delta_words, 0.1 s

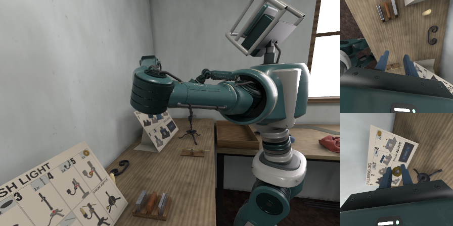R 119 184 1212, -65 72 23, 75 59 29, 25. L -75 176 647, 1 100 -1, -74 1 67, 40. Base. Camera 498, -2 25 97, 100 7 0

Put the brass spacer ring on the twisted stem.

R right 8 up 1 near 10 tipnear 6 cw 6 tipleft 2 close 24 B500500500
